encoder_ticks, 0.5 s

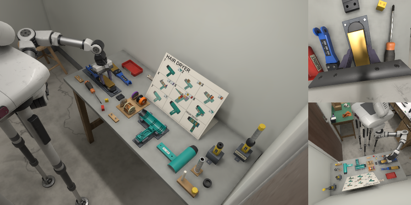R joints -53 105 89 119 67 74 43, 642 -102 51, -6 -22 -97, -96 29 0, 44. Torso joints 508. Base. Camera -141 -793 1021, 60 27 -75, 48 -87 7
1441,3243,3062,3406,2815,2885,2542,44,508,0,0,2048

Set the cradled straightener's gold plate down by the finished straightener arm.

1626,3239,3074,3222,2797,2931,2597,39,508,0,0,2048
